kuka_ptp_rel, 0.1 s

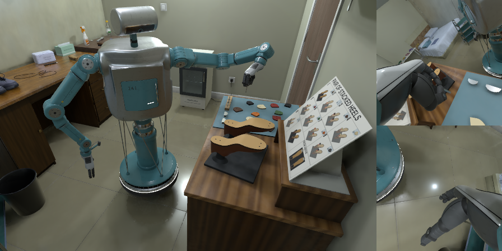R joints 31 51 -116 77 -15 -32 113, 107 -384 426, -49 -14 -86, 86 4 -50, 96, tips 15 -12 123, 21 106 124, 4 106 125. L joints -26 72 70 77 114 -111 -75, 307 584 981, 5 -9 -99, -49 87 -11, 0, tips 18 -37 106, 19 -53 108, 6 -44 67. Torso joints 219. Base. Camera 1310 -70 1476, -80 24 -55, 29 96 1

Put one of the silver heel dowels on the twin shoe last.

R: PTP_REL {A1 0.00, A2 0.03, A3 0.00, A4 0.12, A5 -0.01, A6 -0.13, A7 -0.01}
L: PTP_REL {A1 0.00, A2 -0.02, A3 0.03, A4 -0.12, A5 -0.02, A6 -0.07, A7 -0.12}
SET_base({forward -5.3, left 1.4, turn_left -1.53})
